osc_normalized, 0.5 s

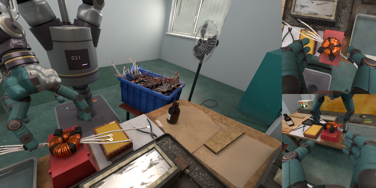R 493 -253 171, 89 30 -34, 32 -95 0, 125, tips 0 -78 232, 37 75 235, 0 75 234, -37 75 234. L 709 -200 191, 45 18 -88, 18 -98 -10, 156, tips 0 92 232, 37 -89 235, 0 -92 235, -37 -90 235. Camera 1150 -168 558, -69 52 -51, 57 82 6

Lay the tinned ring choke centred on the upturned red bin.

[0.000, 0.000, 0.000, 0.000, 0.000, 0.000, -0.24, 0.000, 0.000, 0.000, 0.000, 0.000, 0.000, 0.000, 0.000, 0.000, 0.000, 0.000, 0.000, -0.264, 0.152, 0.487, 0.000, 0.000, 0.000, -0.54, 0.000, 0.000, 0.000, 0.000, 0.000, 0.000, 0.000, 0.000, 0.000, 0.000, 0.000, 0.000]
